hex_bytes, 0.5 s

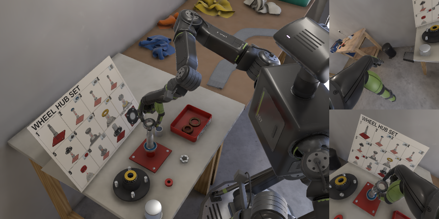R -51 815 724, -13 96 -26, -90 0 44, 24, tips 15 20 124, 15 73 125, 7 45 63, -10 43 56, -22 41 51. L 97 765 269, 0 100 0, 99 0 16, 96, tips 15 12 123, 21 -106 124, 4 -106 125, -13 -107 122, -28 -104 102. Base. Camera 989, 0 72 69, 100 0 0

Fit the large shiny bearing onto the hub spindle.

8CA78B8337EF7FF7D9E81800800800800800800800800800800800800800800800800801800800800800000800800800800800800800800800800800800800800800800800800
